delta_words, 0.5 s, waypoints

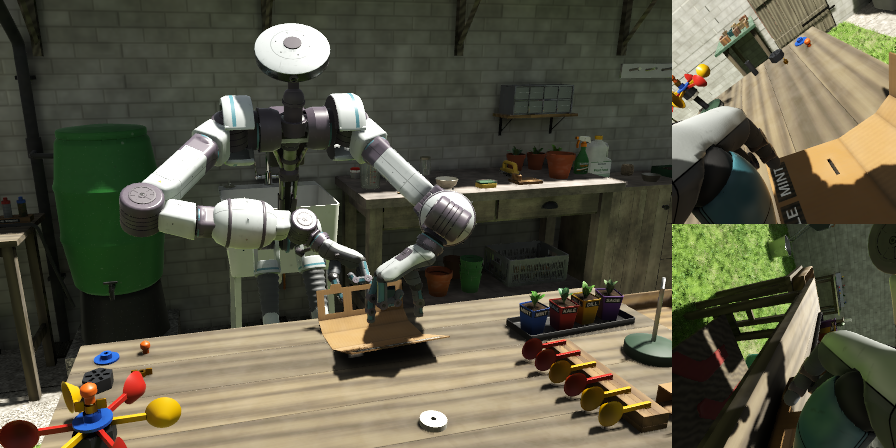R 52 620 1435, 22 73 -65, 95 -2 30, 38, tips 21 18 153, 21 98 155, 8 54 93. L 135 555 1174, 0 100 -5, 96 1 29, 67, tips 21 2 153, 21 -117 154, 9 -54 93. Base. Camera 1502, 0 28 96, 100 1 0

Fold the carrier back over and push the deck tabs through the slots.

R right 1 up 9 near 3 tipaway 1 open 1t499501500i500499500m501500500 L right 20 down 36 near 64 tipnear 3 tipright 1 close 1t500500500i500501500m500500500 B500500500
